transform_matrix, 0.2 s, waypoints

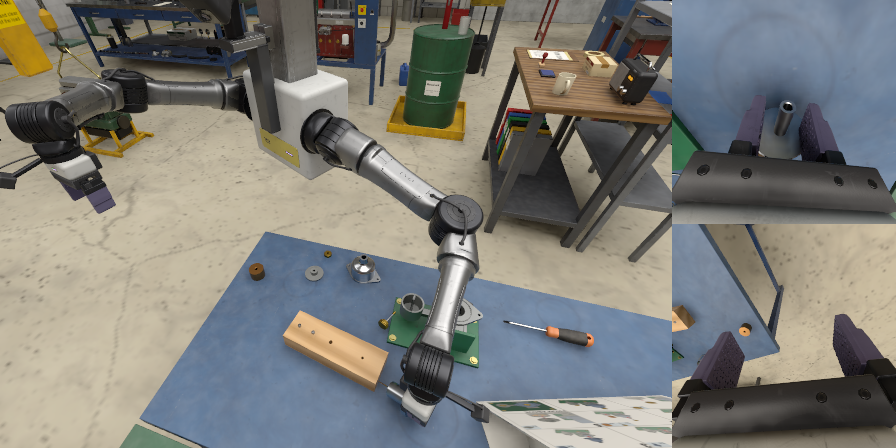R 604 24 362, 4 7 -100, 26 -96 -5, 94. L 313 762 46, -2 10 -99, 99 14 -1, 38. Base. Camera 580 801 787, -49 -53 -69, -72 69 -2
right matrix: 0.964 0.264 0.038 0.604 0.261 -0.963 0.066 0.024 0.054 -0.054 -0.997 0.362; gripper: 0.094
left matrix: -0.136 0.990 -0.020 0.313 0.985 0.138 0.102 0.762 0.103 -0.006 -0.995 0.046; gripper: 0.038
base: 0.000 0.000 0.000

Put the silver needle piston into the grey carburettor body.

right matrix: 0.964 0.264 0.038 0.604 0.261 -0.963 0.066 0.024 0.054 -0.054 -0.997 0.361
left matrix: -0.136 0.991 -0.019 0.313 0.985 0.137 0.102 0.762 0.103 -0.005 -0.995 0.046; gripper: 0.008
